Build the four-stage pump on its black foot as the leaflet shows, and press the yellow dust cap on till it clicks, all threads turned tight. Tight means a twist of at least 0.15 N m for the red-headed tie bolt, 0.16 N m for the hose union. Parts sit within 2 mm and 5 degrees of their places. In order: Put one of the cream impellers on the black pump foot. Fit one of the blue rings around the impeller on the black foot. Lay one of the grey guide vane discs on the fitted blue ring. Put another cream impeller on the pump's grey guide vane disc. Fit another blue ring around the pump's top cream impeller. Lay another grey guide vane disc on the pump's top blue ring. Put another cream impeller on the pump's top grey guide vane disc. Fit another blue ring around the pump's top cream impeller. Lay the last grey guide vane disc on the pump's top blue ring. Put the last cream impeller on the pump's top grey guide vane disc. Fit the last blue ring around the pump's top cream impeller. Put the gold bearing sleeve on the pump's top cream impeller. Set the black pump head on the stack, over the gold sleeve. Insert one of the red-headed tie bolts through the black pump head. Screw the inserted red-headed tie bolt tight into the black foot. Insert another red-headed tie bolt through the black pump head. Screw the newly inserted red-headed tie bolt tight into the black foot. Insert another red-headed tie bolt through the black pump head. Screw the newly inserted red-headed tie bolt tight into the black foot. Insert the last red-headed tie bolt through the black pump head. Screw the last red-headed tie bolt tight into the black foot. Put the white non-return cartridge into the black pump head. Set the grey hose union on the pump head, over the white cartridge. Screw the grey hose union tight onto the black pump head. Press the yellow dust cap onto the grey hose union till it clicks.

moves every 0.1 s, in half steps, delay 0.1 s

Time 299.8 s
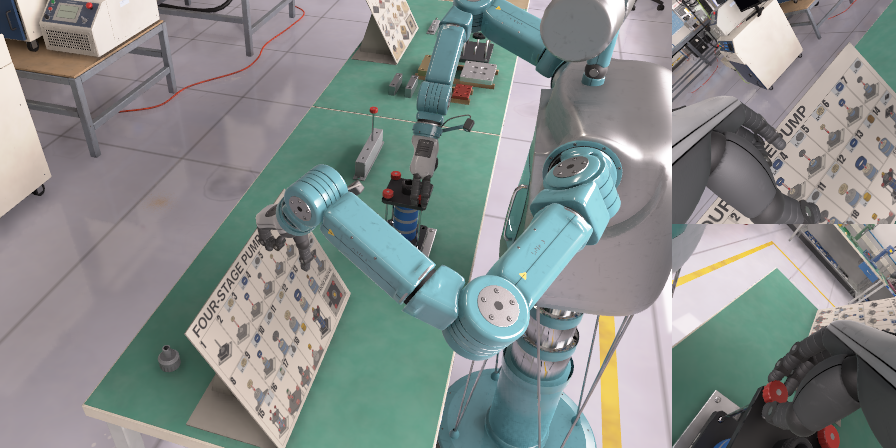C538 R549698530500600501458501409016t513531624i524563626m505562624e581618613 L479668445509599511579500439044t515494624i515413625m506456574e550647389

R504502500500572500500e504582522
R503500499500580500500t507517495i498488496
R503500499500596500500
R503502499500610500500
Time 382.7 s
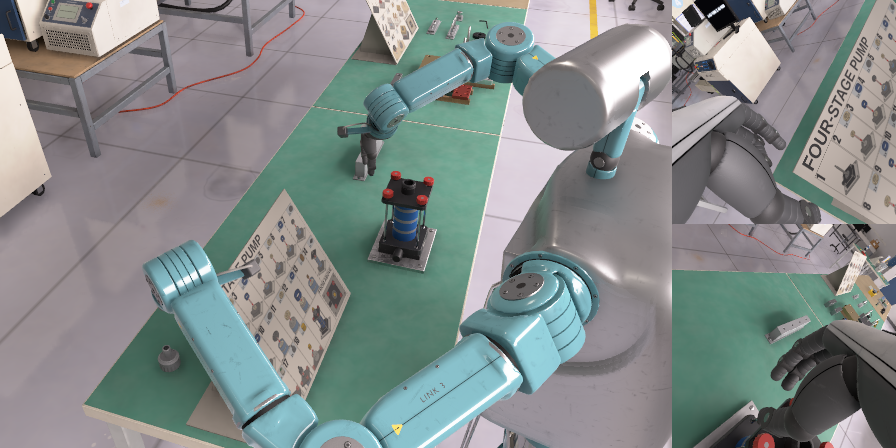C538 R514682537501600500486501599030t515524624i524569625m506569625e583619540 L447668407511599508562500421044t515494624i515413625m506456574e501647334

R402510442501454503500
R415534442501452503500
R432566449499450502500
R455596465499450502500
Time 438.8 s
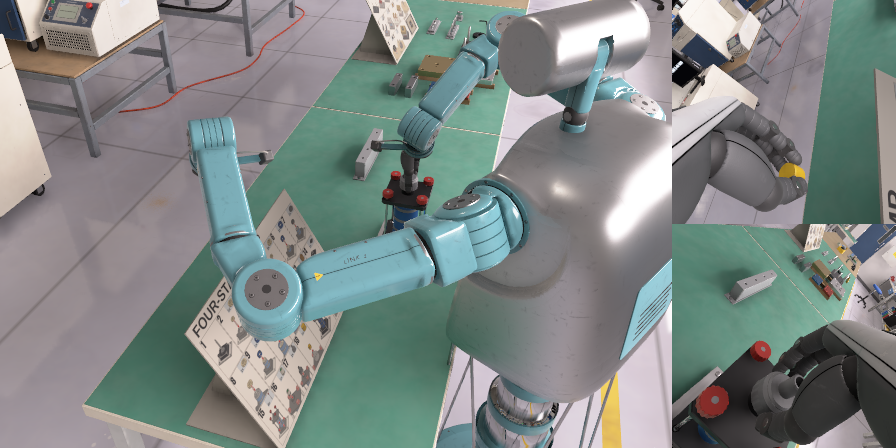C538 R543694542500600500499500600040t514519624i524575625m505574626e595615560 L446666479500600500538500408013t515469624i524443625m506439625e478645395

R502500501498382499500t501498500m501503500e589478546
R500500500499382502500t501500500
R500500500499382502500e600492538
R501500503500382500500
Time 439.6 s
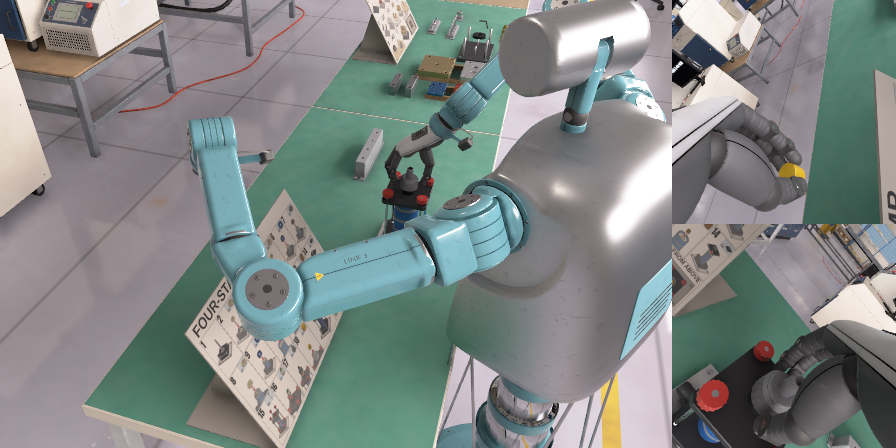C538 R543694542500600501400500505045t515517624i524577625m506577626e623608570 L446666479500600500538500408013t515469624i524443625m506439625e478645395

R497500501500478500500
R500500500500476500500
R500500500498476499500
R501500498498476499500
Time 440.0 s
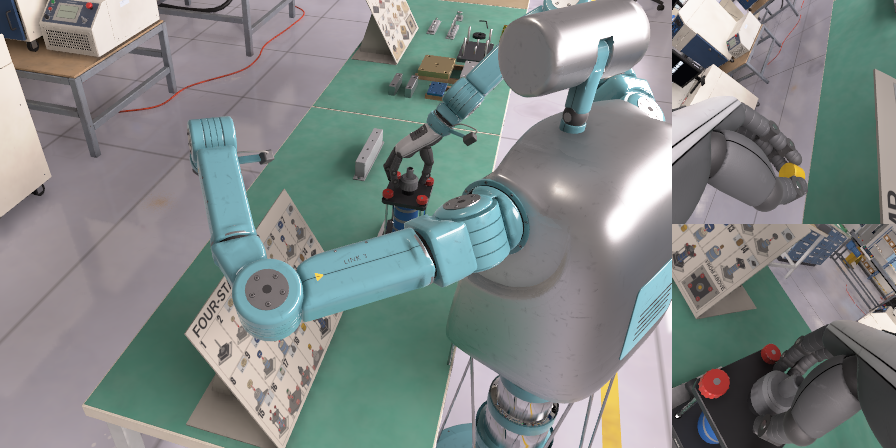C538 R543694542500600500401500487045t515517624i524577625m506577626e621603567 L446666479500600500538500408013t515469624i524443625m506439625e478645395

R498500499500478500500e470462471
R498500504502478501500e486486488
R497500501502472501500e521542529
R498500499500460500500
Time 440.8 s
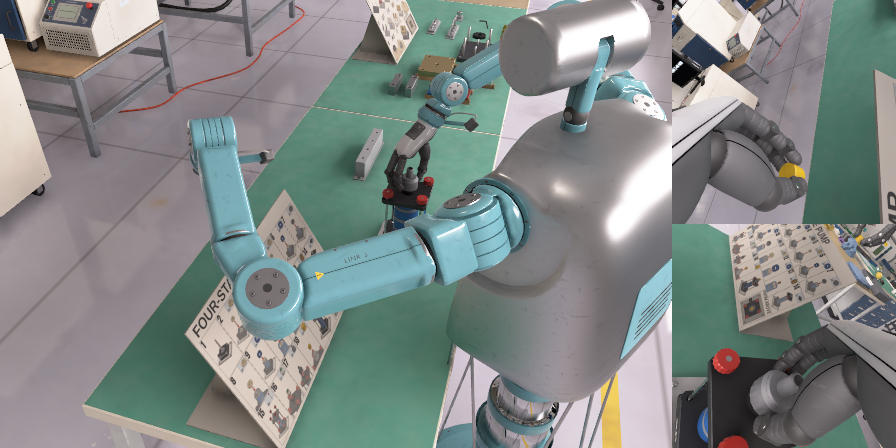C538 R543694542500600500421500439045t515517624i524577625m506577626e625622574 L446666479500600500538500408013t515469624i524443625m506439625e478645395

R499502502500404500500
R500502500500388500500
R499500497500382500500e401528469
R497500496502382501500
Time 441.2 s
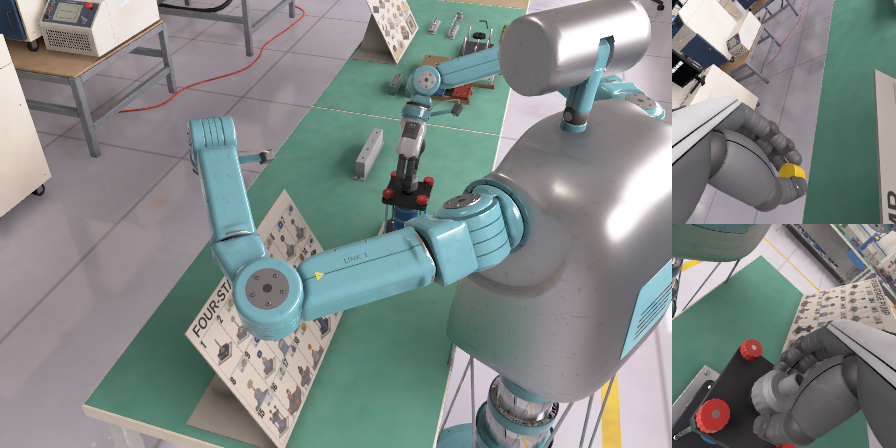C538 R543694542500600500481500402045t515517624i524577625m506577626e610633572 L446666479500600500538500408013t515469624i524443625m506439625e478645395

R497502496502382501500e396506448
R499502497503382499500
R500500500503382499500e416488441
R500500500503416499500
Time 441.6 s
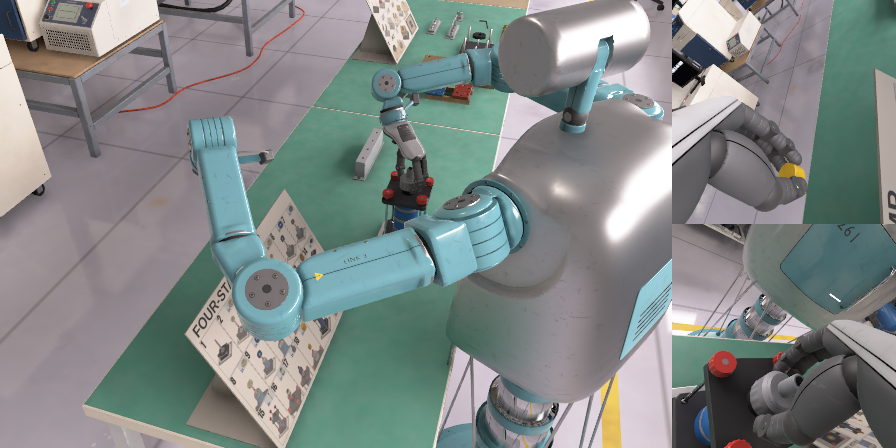C538 R543694541499600498563499422045t515517624i524577625m506577626e591634561 L446666479500600500538500408013t515469624i524443625m506439625e478645395

R499498502504464500500
R501500503504492500500
hold
hold
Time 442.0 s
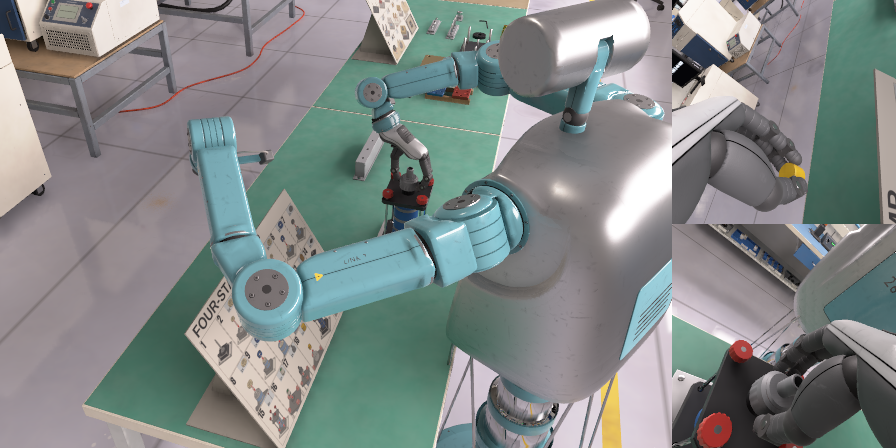C538 R543694541500600499582500442045t515517624i524577625m506577626e588633558 L446666479500600500538500408013t515469624i524443625m506439625e478645395

hold
Rt500504500i500496500m500495500
Rt500505500i500495500m500494500
Rt500505500i500495500m500494500
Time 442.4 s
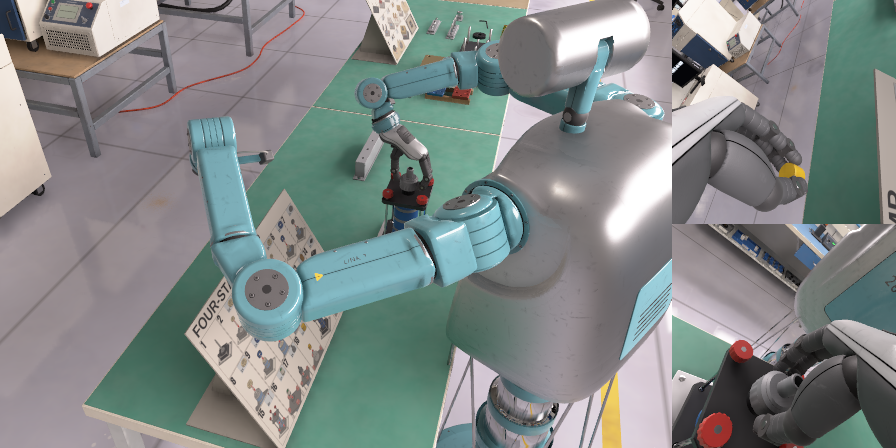C538 R543694541500600500581500442042t515518624i524575626m506575626e588633558 L446666479500600500538500408013t515469624i524443625m506439625e478645395

Rt500505500i500495500m500495500
Rt500504499i500498499m500497499
R500500500500508500500t501512498i499494499m500494498
R499502502500548500500t502520495i499491498m500491496e526500520
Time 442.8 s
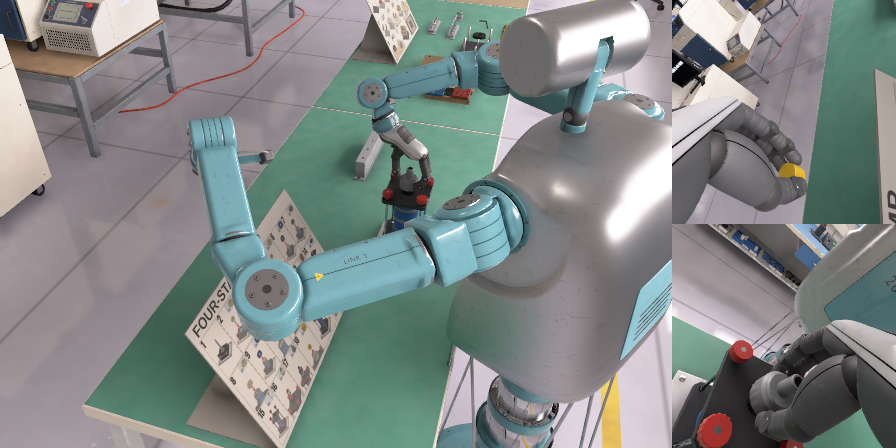C538 R543694541500600500580500440036t515521624i524572625m507572626e588633559 L446666479500600500538500408013t515469624i524443625m506439625e478645395

R499502502500592500500t502521495i499490498m499490496
R501500503500614500500t502522495i499489498m499489497e578498554
R503500504500618500500
R501500503500618500500i498489498e599486549
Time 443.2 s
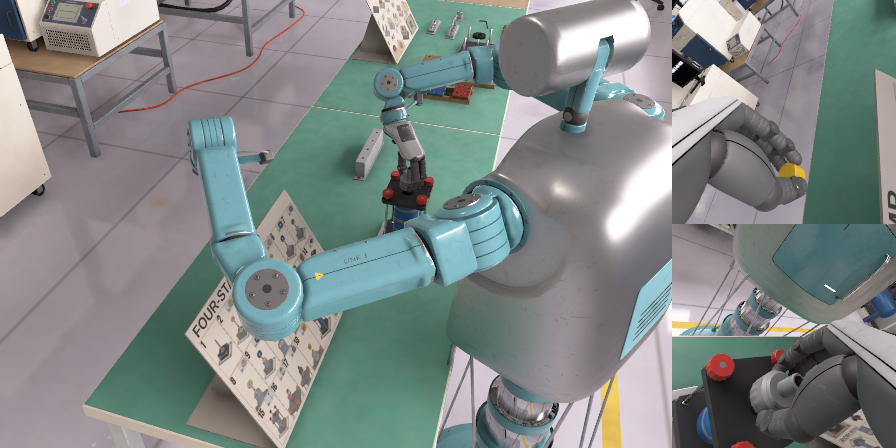C538 R543694542500600501517501401034t515522624i524571625m506571625e603632568 L446666479500600500538500408013t515469624i524443625m506439625e478645395

R501500503499618502500
R501500503499618502500e594466528
R502500501499612502500e574446514
R502500501499590502500
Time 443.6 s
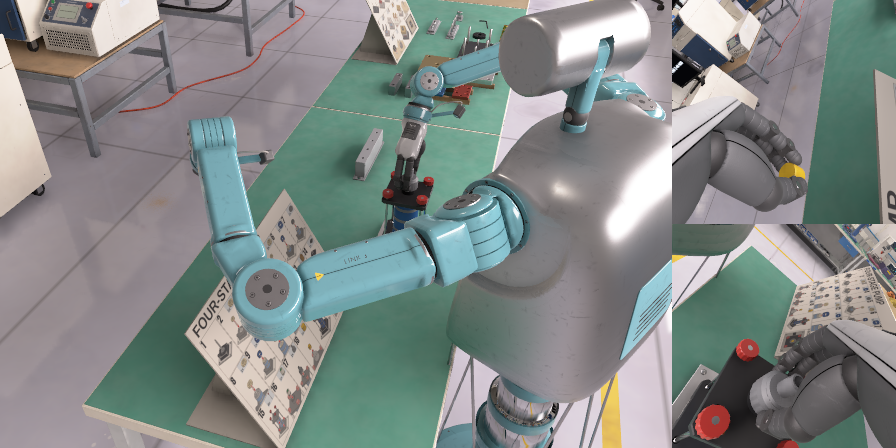C538 R543694542501600501436501423034t515522624i524571625m506571625e622624574 L446666479500600500538500408013t515469624i524443625m506439625e478645395

R502500501499568502500
R500500500499556502500e499422479
R499502497500554500500
R498500499500548500500e454394445
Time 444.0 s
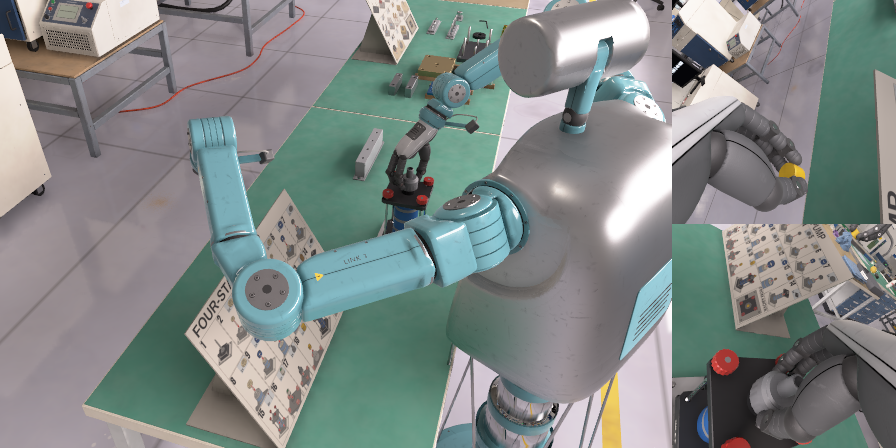C538 R543694542500600501409500459034t515522625i524571625m506570626e622607570 L446665479500600500538500408013t515469624i524443625m506439625e478645395

R500500500500536500500e459422449
R503500499498526499500e477460470 Lt498487496m500510495
R502502496498522499500e504504505
R500502500500524500500
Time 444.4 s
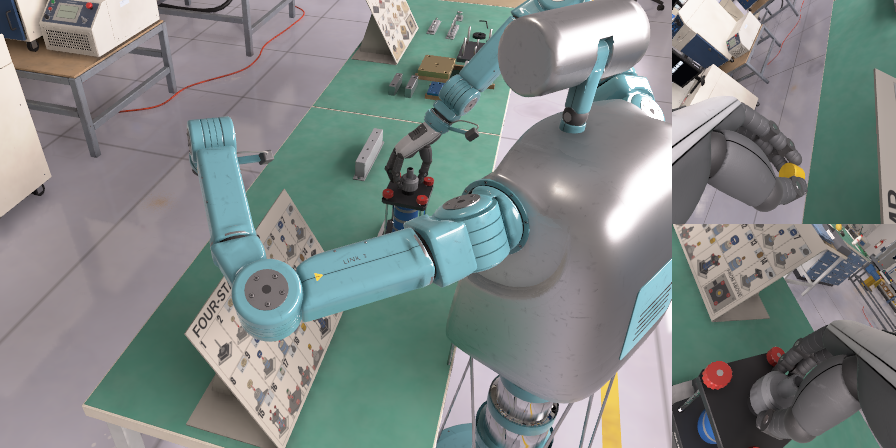C538 R543694542500600500402500480034t514522624i524571625m506570626e617598564 L446666479500600500538500408013t514469624i524443625m507439625e478645395

R500500500500524500500
R500500500500524500500
R500500500500524500500
R500500500500524500500
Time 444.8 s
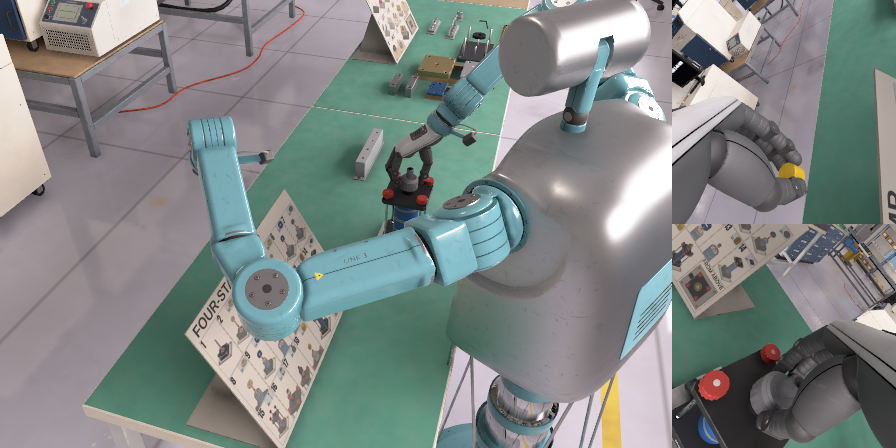C538 R543694542500600500400500498034t514522624i524571625m506570626e622606569 L446666479500600500538500408013t514469624i524444625m507439625e478645395

R500500500500524500500
R500500500500538500500
R500502500500574500500e473526504 Lt500487496
R501502498500604500500
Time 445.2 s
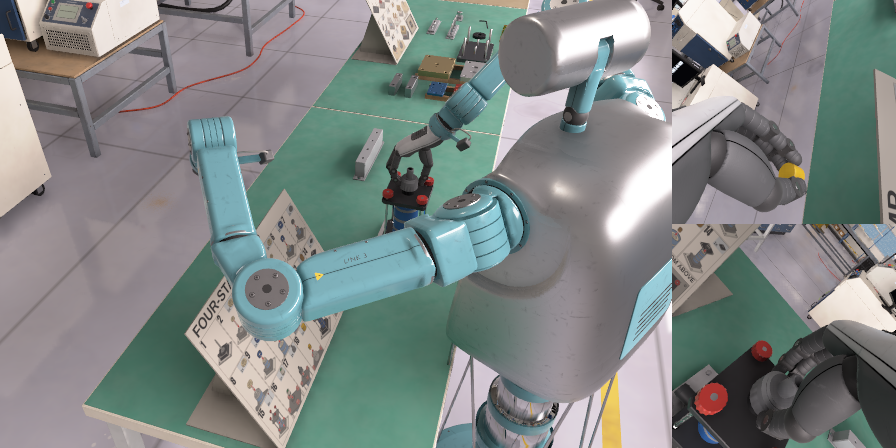C538 R543694542501600500405501531034t514522625i524571625m506570626e620611570 L446666479500600500538500408013t514469624i524444625m507439625e478645395

R501500498500616500500e409512471
R499500497500618500500
R499502497503618499500e399510452
R499502497501618498500
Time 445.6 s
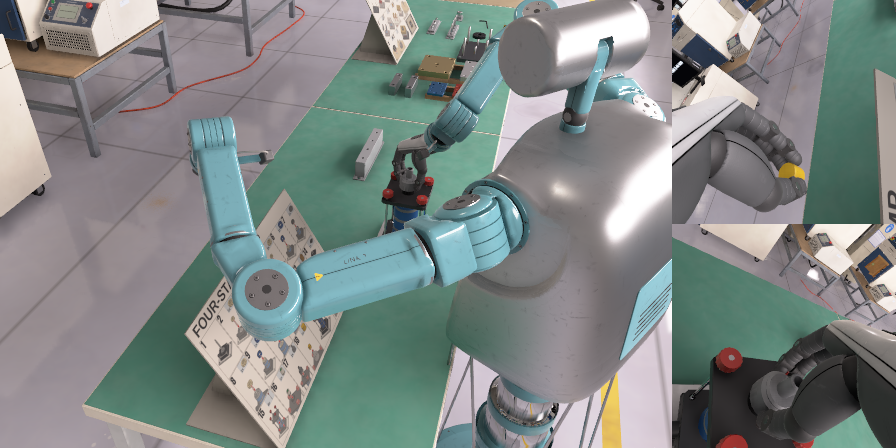C538 R543694542500600500462500593034t514522625i524571625m506570626e600613563 L446666479500600500538500408013t514469624i524444625m507439625e478645395

R499500497501620498500e423526453
R499500497501602498500
R499500497501556498500 Lt501487496
hold
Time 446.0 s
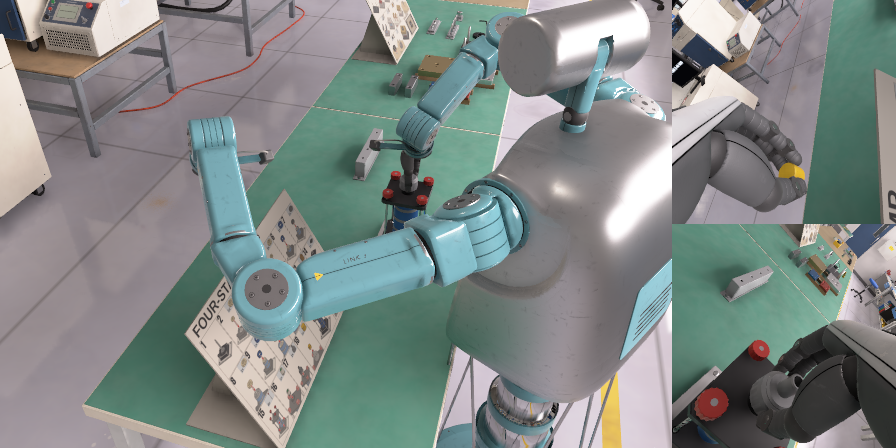C538 R543695541500600500529500596034t514522625i524571626m506570626e589618557 L446666479500600500538500408013t514469624i524444625m507439625e478645395

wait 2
Rt502513497i499494499m500494498
Rt500502500i500499500m500499500
Rt500499500i500501500m500501500
R500500500500492500500t500499500i500501500m500501500
